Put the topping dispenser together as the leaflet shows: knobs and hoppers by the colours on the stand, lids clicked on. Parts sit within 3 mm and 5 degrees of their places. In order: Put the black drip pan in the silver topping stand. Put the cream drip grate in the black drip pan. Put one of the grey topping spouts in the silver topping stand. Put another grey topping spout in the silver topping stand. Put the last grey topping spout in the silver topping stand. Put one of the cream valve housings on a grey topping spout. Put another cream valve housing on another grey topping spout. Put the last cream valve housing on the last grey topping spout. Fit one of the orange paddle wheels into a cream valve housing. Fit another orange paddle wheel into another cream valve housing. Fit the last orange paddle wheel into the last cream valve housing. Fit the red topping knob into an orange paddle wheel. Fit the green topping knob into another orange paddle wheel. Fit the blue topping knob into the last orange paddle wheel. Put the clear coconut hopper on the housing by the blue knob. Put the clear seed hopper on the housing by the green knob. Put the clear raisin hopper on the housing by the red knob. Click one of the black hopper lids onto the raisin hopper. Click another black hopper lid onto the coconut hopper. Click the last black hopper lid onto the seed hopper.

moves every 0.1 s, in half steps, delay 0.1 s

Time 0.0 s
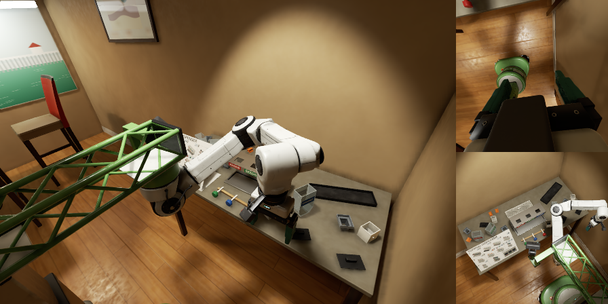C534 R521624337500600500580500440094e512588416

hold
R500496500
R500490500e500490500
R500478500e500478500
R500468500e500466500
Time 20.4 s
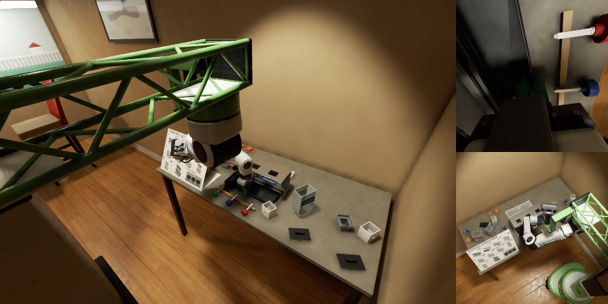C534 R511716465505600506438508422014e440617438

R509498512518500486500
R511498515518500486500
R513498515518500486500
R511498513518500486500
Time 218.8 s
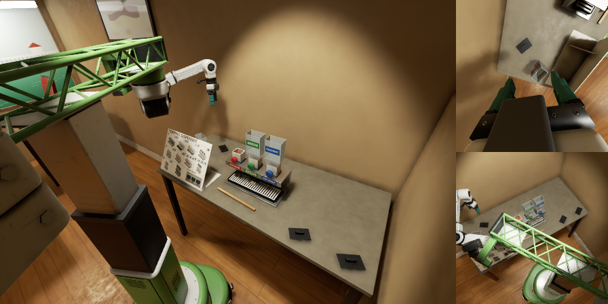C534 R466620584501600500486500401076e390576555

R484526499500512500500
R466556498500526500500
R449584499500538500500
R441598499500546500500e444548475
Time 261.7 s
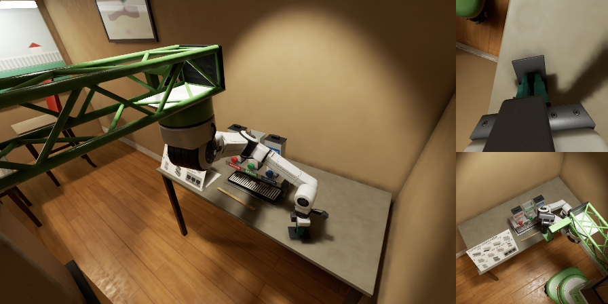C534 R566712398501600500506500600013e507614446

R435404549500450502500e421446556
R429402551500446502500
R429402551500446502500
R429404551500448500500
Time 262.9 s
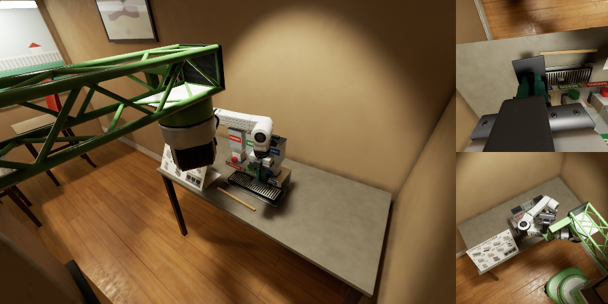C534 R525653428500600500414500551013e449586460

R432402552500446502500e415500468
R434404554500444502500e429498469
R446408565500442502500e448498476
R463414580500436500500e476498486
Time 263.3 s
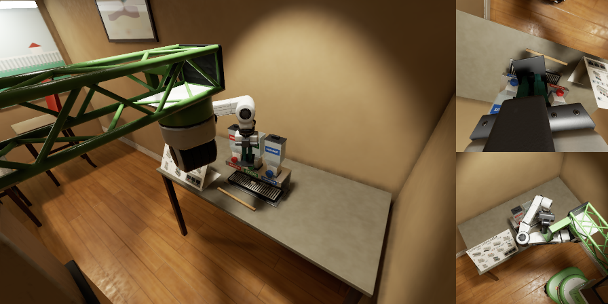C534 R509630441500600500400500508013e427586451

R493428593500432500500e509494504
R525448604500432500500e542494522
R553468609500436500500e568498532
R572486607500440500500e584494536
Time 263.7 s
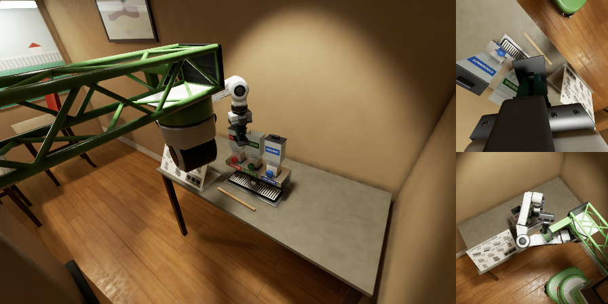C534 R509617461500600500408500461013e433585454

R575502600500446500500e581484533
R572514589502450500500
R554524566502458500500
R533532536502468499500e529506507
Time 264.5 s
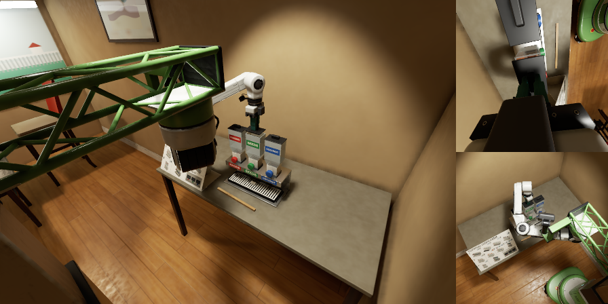C534 R526622484500600500438500421013e449583460

hold
hold
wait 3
R500504498
R502508499
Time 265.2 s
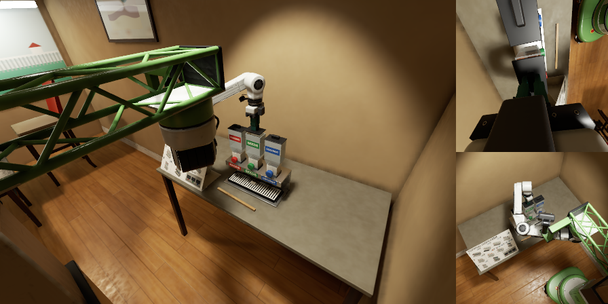C534 R526623483500600500438500421013e449583460

R502510500500500502500
R502510500
R500510498
R500510498
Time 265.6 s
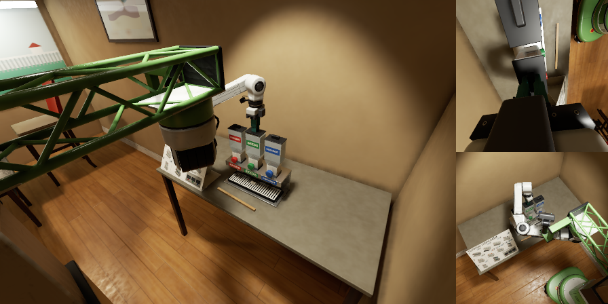C534 R526625484499600500438499421013e450584460

R500510500502500500500e496496499
R500510500e494494499
R498510500e496496499
R500512500e496500499
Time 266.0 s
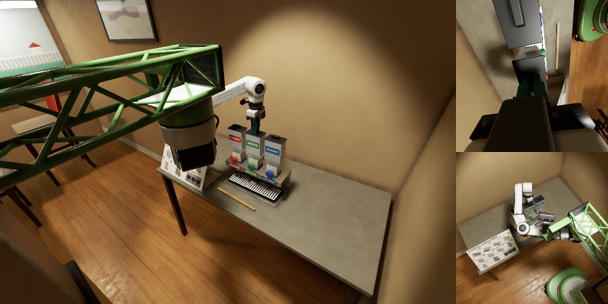C534 R526627483499600500438500421013e449584460

R500516500e496498499
R500520500e496500499
R500524500e496504499
R500526500
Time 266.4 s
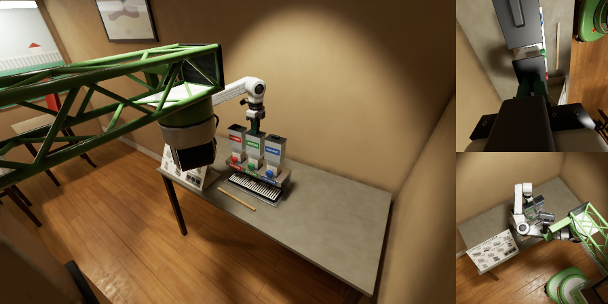C534 R526627483500600500438500421013e448582460

hold
R500522500
R498518500e500518498
R498514500e500520498
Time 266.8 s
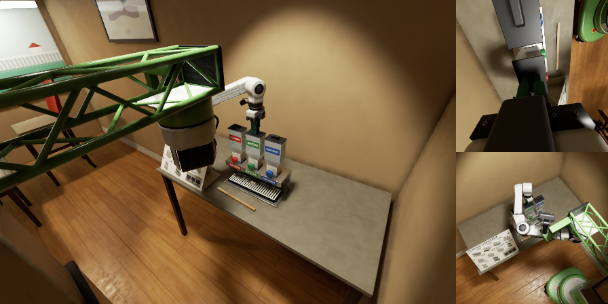C534 R526627483500600500438500421013e448582460

R498508500e500516498
R498504500e500504500
R498502500
R498500500
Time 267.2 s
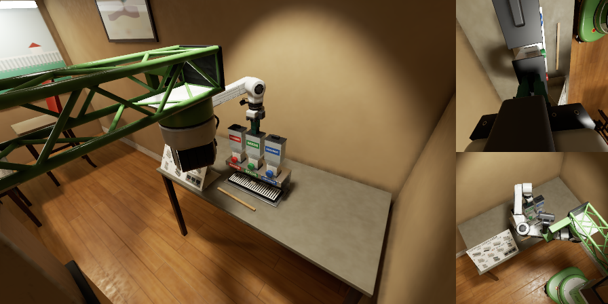C534 R526627484500600500438500421013e449584460

hold
hold
R500500500500500500537
hold
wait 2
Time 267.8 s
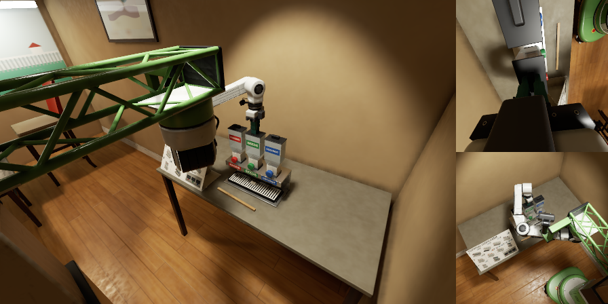C534 R526627484500600500439500421015e448584460

hold
hold
hold
hold
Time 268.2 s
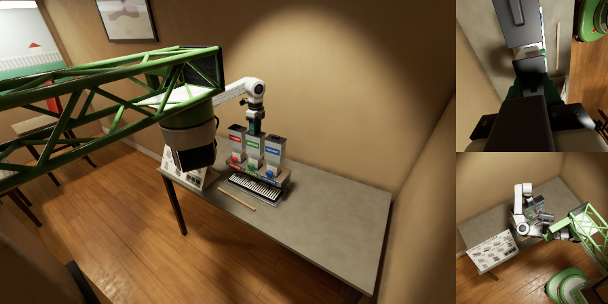C534 R526627484500600500438500421047e448584460

R500490500
R500468500e508500502
R500440500e514496503
R500416498e523494505
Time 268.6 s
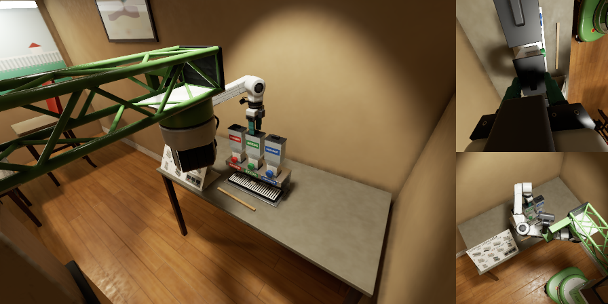C534 R526623484500600500438500421050e450583460

R499410498e529492507
R500440500e521494505
R500476500e510496502
hold
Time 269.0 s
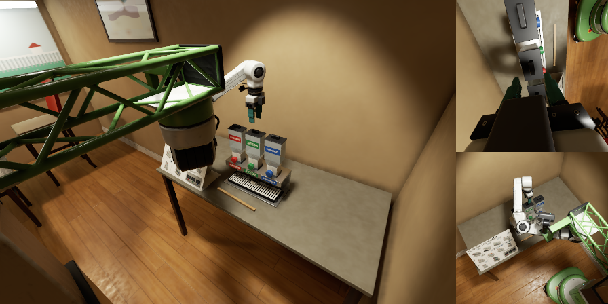C534 R526608484500600500439500421050e454582461

hold
hold
hold
R497498469500500500540
R496498436500500500540e486502497
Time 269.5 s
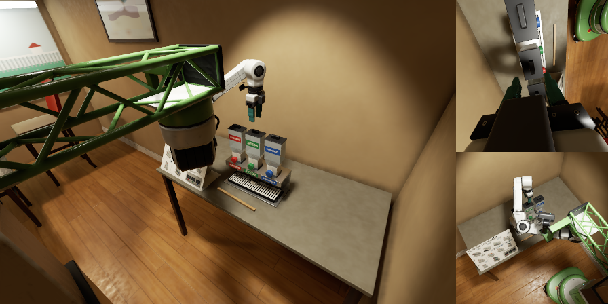C534 R526608483500600500439500421050e454582461

R496498403500500500540e481502495
R494500386500500500540e482500496
R494502386500500502534e492504498
R495500396e502504500
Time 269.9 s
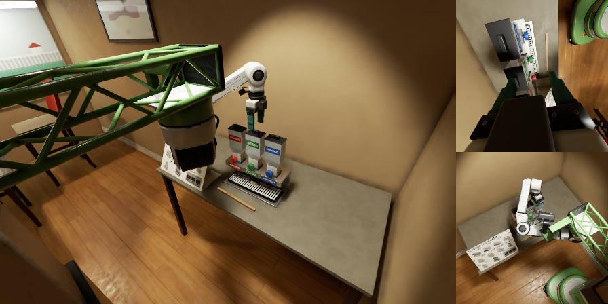C534 R525608462500600501438501421074e450583460

R496498421e504504501
R498500448e504502501
R500500473498500500500
R500500490
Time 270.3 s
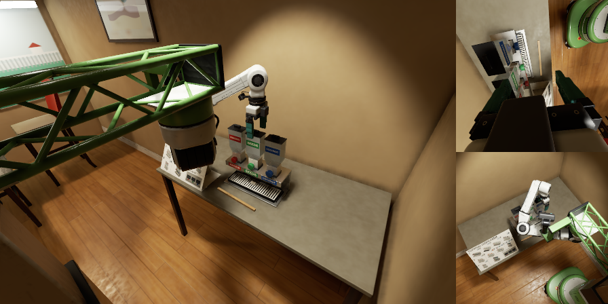C534 R524608448499600501439500421094e451584460

hold
hold
hold
hold
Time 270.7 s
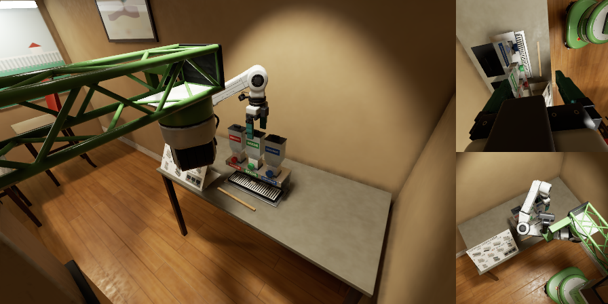C534 R524608448499600500439500421094e451584460

hold
hold
hold
hold
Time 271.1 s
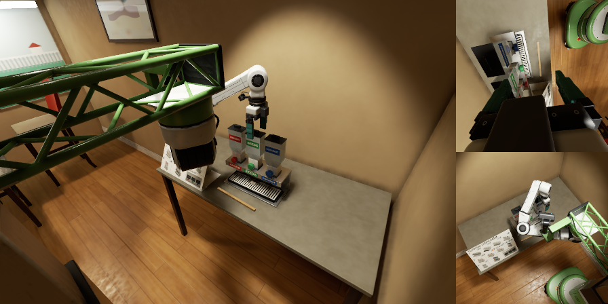C534 R524608448499600500439500421094e451584460

hold
hold
hold
hold
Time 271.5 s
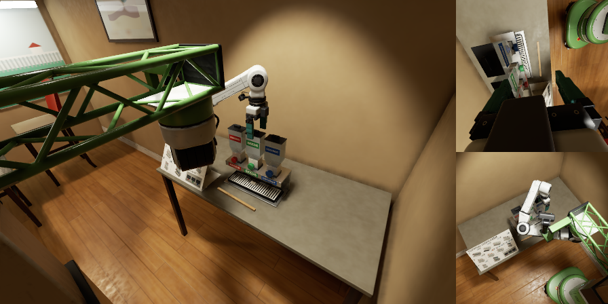C534 R524608448499600500439500421094e451584460

done
